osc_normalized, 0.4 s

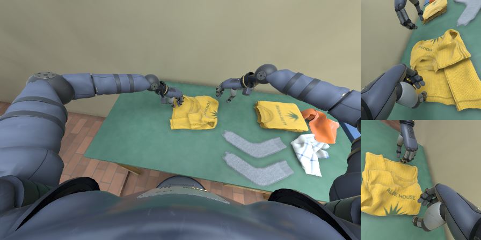R 578 -208 922, 0 1 -100, 59 81 1, 35, tips 15 22 125, 21 72 125, 4 72 125, -13 73 122, -28 75 110. L 567 50 859, 0 -1 -100, -47 88 -1, 14, tips 15 -34 123, 21 -63 125, 4 -63 125, -12 -62 121, -27 -65 110. Base. Head 3 58. Camera 120 2 1414, 53 3 -85, 5 -100 0

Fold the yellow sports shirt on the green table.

[0.023, 0.165, -0.042, -0.002, 0.002, 0.186, 0.27, 0.000, 0.000, 0.000, 0.000, 0.000, 0.000, 0.000, 0.000, 0.000, 0.000, 0.000, 0.000, 0.000, 0.000, 0.000, 0.017, -0.045, -0.168, 0.003, 0.011, -0.012, 0.77, 0.004, -0.039, -0.009, -0.001, 0.005, 0.004, 0.000, 0.000, -0.002, 0.000, 0.000, 0.000, 0.000, 0.000, 0.000, 0.000, 0.000, 0.000, 0.000, 0.000]
